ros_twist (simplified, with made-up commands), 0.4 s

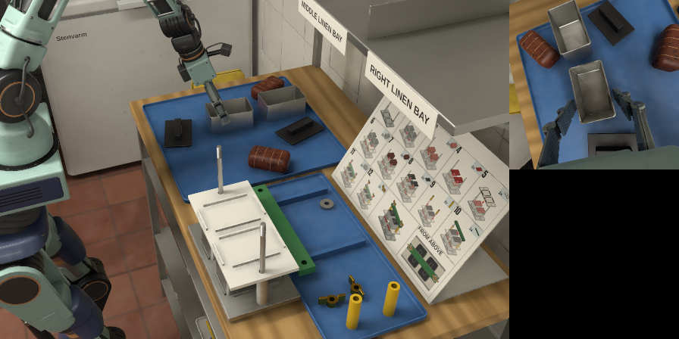R 524 172 60, 34 -3 -94, -10 -100 0, 84. Base. Camera 102 -1122 970, 29 72 -64, 93 -37 0

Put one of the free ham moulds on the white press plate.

twist: {linear: {x: 0.001, y: 0.000, z: -0.011}, angular: {x: 0.00, y: 0.00, z: 0.00}}
gripper: {position: 0.065}
cmd_vel: {linear: {x: 0.000, y: 0.000}, angular: {z: 0.000}}
